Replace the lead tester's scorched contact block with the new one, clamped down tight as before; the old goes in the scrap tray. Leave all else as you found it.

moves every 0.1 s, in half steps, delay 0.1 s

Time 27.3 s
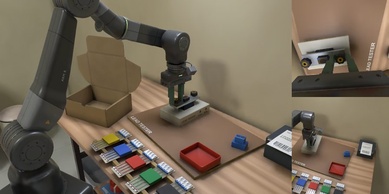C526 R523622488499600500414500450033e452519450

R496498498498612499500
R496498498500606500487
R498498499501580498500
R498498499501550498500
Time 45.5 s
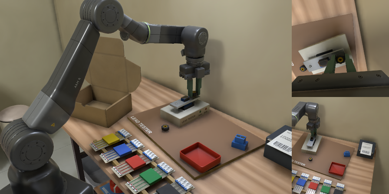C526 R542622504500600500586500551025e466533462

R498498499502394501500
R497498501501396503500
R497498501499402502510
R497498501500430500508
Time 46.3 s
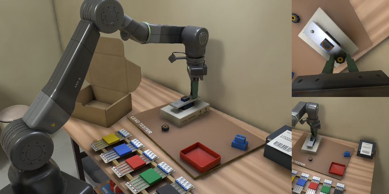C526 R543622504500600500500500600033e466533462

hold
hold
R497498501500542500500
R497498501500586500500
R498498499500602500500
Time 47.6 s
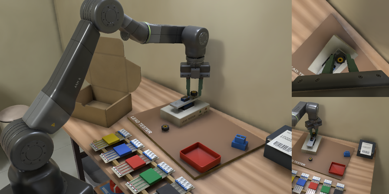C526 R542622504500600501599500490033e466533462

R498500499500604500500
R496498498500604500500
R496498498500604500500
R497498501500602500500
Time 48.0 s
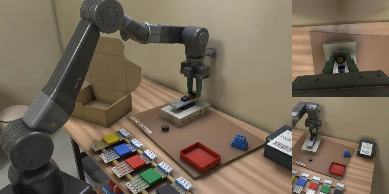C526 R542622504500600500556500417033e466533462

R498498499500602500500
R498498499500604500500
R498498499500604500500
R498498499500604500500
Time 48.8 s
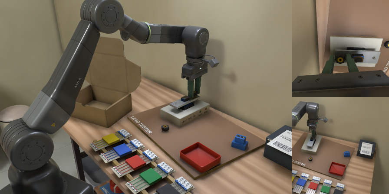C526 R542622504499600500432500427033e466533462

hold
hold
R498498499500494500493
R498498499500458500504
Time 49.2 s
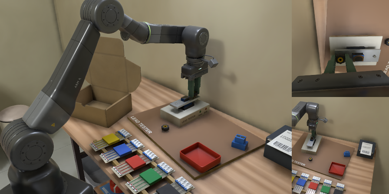C526 R542622504499600500428500430025e466533462

R498498499500418500500
R498498499501400498500
R498498499501396498500
R498498499500396500500
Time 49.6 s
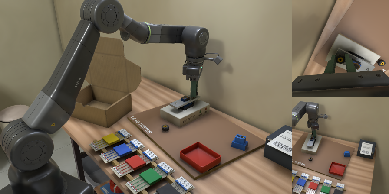C526 R542622504499600500470500405025e466533462

R498498499500396500500
R498498499500396500500
R498498499502396501500
R498498499502396501500
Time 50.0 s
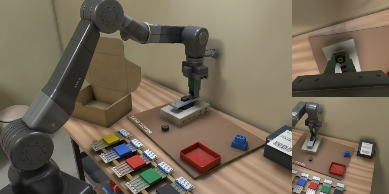C526 R542622504500600500554500416025e466533462

R498498499502396501500
R498498499502398501500
R498498499502398501500
R498498499502396501500
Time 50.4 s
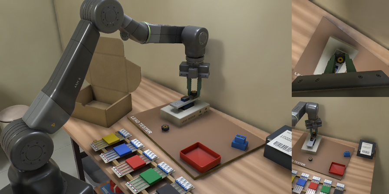C526 R542622504500600500595500469025e466533462

R498498499502396501500
R498498499502396501500
R498498499502396501500
R498498499500396500500
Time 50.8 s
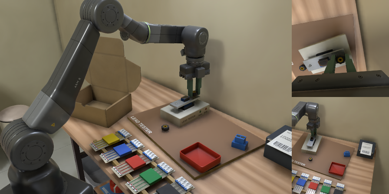C526 R542622504500600500589500545025e466533462

R498498499500396500500
R498498499500398500500
R498498499500404500510
R498498499500432500508
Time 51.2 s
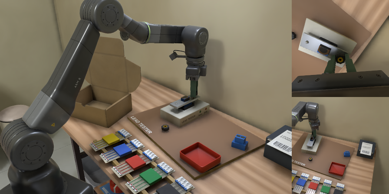C526 R542622504500600500524500597025e466533462

R498498499500466500500
R498498499500488500500
hold
hold
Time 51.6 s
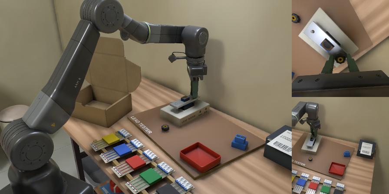C526 R542622504500600500500500600035e466533462

hold
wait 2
R496498498500544500500
R496498498500588500500
R498498499500604500500
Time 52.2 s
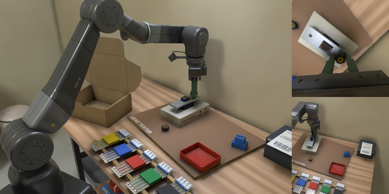C526 R542622504500600500513500599033e466533462

R497498501500604500500
R497498501500604500500
R498498499500604500500
R498498499500606500500
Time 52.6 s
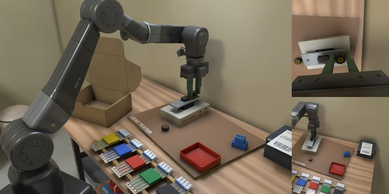C526 R542622504500600500584500553033e466533462

R498498499500606500500
R498498499498604499500
R498498499498604499500
R496498498500604500500
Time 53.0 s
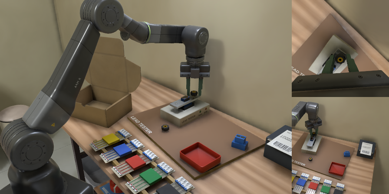C526 R542622504500600500599500487033e466533462

R496498498500606500500
R498498499500606500500
R497498501500604500500
R498498499500604500500
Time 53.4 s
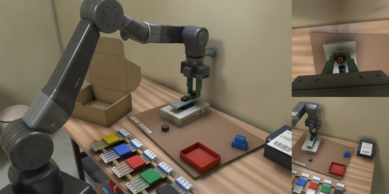C526 R542622504500600500553500415033e466533462

R498498499500606500500
R498498499500606500500
R498498499500604500500
R498498499500604500500
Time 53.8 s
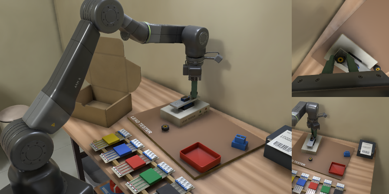C526 R542622504500600500477500403033e466533462

R498498499498600499487
R496498498498568499500
R496500500500534500500
hold
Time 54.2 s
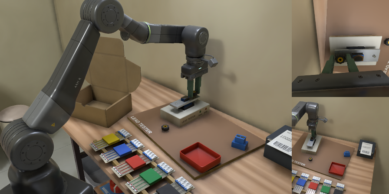C526 R542622504500600500426500433027e466533462

R498498499
hold
R498498499500494500493
R498498499500456500504
R498498499500416500500
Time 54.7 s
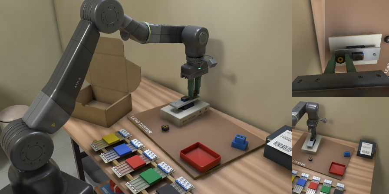C526 R542622504500600500425500434025e466533462

R498498499502398501500
R498498499502396501500
R498498499502396501500
R498498499502396501500
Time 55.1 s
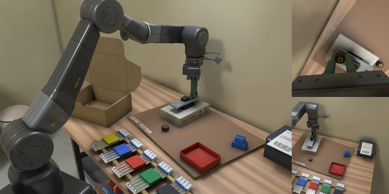C526 R542622504500600500485500401025e466533462

R498498499502394501500
R498498499502394501500
R497498501502396501500
R497498501502396501500
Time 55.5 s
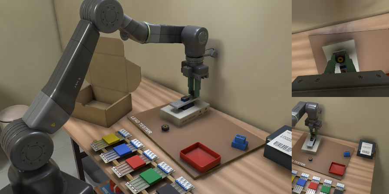C526 R542622504500600499560499420025e466533462

R497498501502394501500
R497498501501394503500
R497498501501396503500
R497498501501396503500
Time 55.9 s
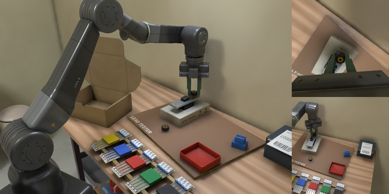C526 R542622504501600500597499476025e466533462

R497498501501394503500
R497498501501394503500
R497498501499396502500
R496498500499396502500
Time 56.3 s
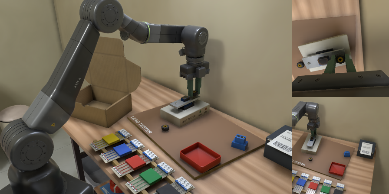C526 R542622504500600500585500552025e466533462

R496498500500394500500
R496498500500400500510
R496498500499432502508
R496498500499466502500
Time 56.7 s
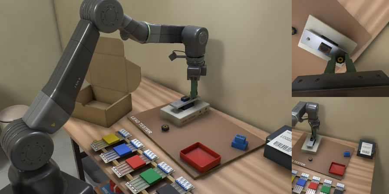C526 R542622504500600500524500597025e466532462

R498498499500488500500
hold
hold
hold
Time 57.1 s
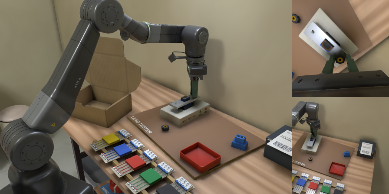C526 R542622504500600500500500600033e466533462

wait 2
R498498499500544500500
R498498499500588500500
R498498499500604500500
R496498498500606500500
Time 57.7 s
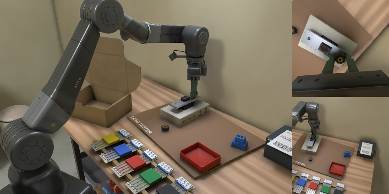C526 R542622504500600500532500595033e466533462

R496498498500606500500
R498498499498606499500
R498498499498606499500
R497498501500606500500
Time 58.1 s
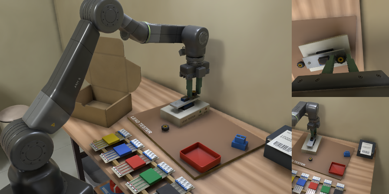C526 R542622504500600500585500553033e466533462

R498498499500606500500
R498498499500606500500
R498500499500606500500
R498498499500606500500
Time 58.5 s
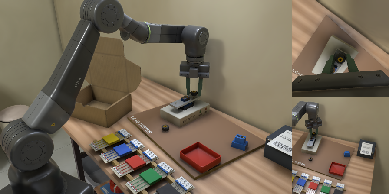C526 R542622504500600500594500466033e466533462

R498498499500604500500
R498498499500604500500
R496498498500606500500
R498498499498606499500
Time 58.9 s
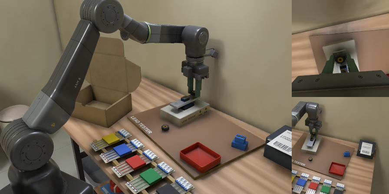C526 R542622504500600500551500414033e466533462

R498498499498606499500
R497498501500606500500
R496498498500606500500
R498498499500600500487
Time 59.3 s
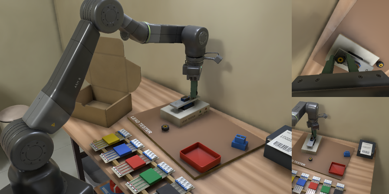C526 R542622504500600500475500403033e466533462

R498498499500568500500
R498498499500534500500
hold
R498498499500504500500
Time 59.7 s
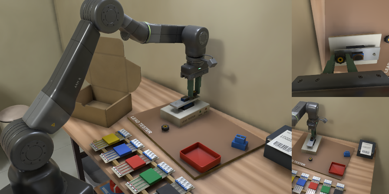C526 R542622504499600500423500436025e466533462

hold
R498498499501492498493
R498498499501454498504
R498498499500416500500
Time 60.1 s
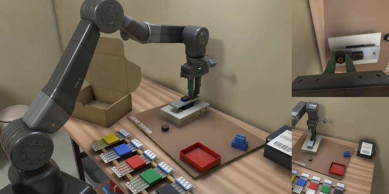C526 R542622504500600500423500436025e466533462

R498498499500398500500
R498498499502394501500
R498498499502394501500
R498498499502394501500
